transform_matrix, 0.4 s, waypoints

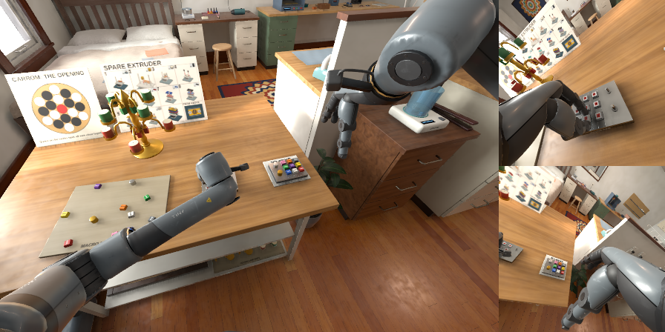R 493 -154 1142, 0 0 -100, 100 0 0, 96, tips 17 -13 122, 29 106 123, 6 107 125, -18 107 121. L 576 162 838, 1 2 -100, -85 -53 -1, 1, tips 18 -33 123, 24 -58 124, 6 -44 72, -13 -40 64. Camera 131 5 1404, 69 5 -72, 7 -100 0
right matrix: 0.000 1.000 -0.001 0.493 1.000 0.000 0.001 -0.154 0.001 -0.001 -1.000 1.142; gripper: 0.096; thumb: 0.017 -0.013 0.122; index: 0.029 0.106 0.123; middle: 0.006 0.107 0.125; ring: -0.018 0.107 0.121
left matrix: 0.526 -0.851 0.008 0.576 -0.851 -0.525 0.016 0.162 -0.009 -0.015 -1.000 0.838; gripper: 0.001; thumb: 0.018 -0.033 0.123; index: 0.024 -0.058 0.124; middle: 0.006 -0.044 0.072; ring: -0.013 -0.040 0.064

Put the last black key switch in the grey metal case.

right matrix: 0.000 1.000 -0.001 0.493 1.000 0.000 0.000 -0.154 0.000 -0.001 -1.000 1.142
left matrix: 0.525 -0.851 0.006 0.576 -0.851 -0.525 0.016 0.163 -0.010 -0.013 -1.000 0.835; gripper: 0.000; thumb: 0.018 -0.035 0.123; index: 0.024 -0.055 0.124
